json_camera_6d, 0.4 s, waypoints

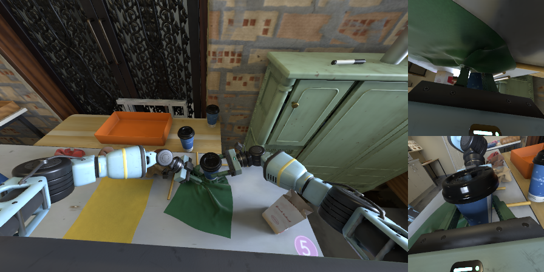R 37 144 620, -96 27 6, -15 -70 69, 71. L -24 197 650, 70 53 47, 6 -71 71, 27. Base. Head 3 45. Camera 629, 0 -71 -71
{"right": {"position": [0.037, 0.144, 0.620], "rotation": [-0.226, -0.658, -0.718, -0.152, -0.705, 0.693], "gripper": 0.071}, "left": {"position": [-0.024, 0.197, 0.650], "rotation": [-0.709, 0.467, 0.528, 0.061, -0.706, 0.705], "gripper": 0.027}, "base": [0.000, 0.000, 0.000], "head": [0.054, 0.786]}

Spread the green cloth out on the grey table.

{"right": {"position": [0.036, 0.147, 0.621], "rotation": [-0.235, -0.658, -0.716, -0.153, -0.702, 0.696], "gripper": 0.069}, "left": {"position": [-0.024, 0.197, 0.650], "rotation": [-0.710, 0.467, 0.528, 0.061, -0.706, 0.706], "gripper": 0.027}, "base": [0.000, 0.000, 0.000], "head": [0.054, 0.786]}
